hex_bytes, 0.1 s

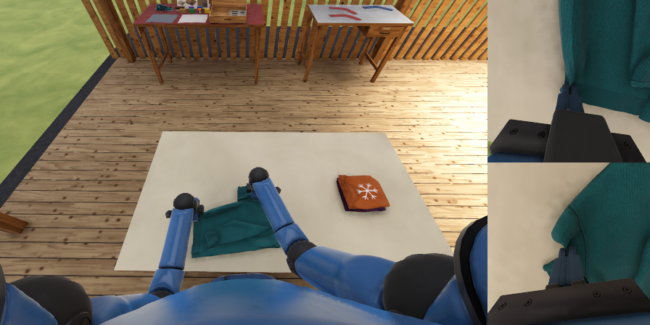R 58 862 416, 0 99 12, -8 12 -99, 3. L -218 881 330, -1 98 18, 9 18 -98, 2. Base. Head -3 54. Camera 910, 0 81 58, 100 0 0

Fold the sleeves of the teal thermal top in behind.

7F67E28407D47FC82AFBB8047EC81D7D88097FEFE2800800800800800
